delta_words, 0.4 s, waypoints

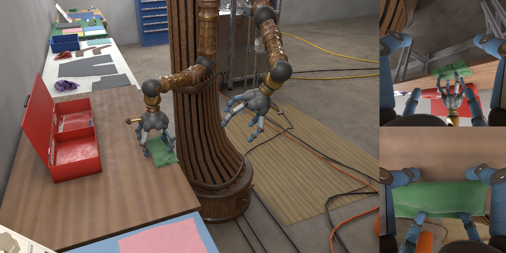R -183 728 1074, -4 100 -2, 44 3 90, 125, tips 0 -72 179, 71 0 179, -1 73 179, -73 1 179. L 192 616 1057, -51 86 10, 45 37 -81, 160, tips 0 89 179, 90 0 179, 0 -90 179, -90 0 179. Base. Camera 1599, -2 51 86, 100 3 0

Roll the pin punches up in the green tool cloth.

R right 7 down 5 away 4 ccw 1 open 11t500498500i502500500m502510500r492500501 L right 0 close 1t500500500i501500499m500500500r500500499 B500500500
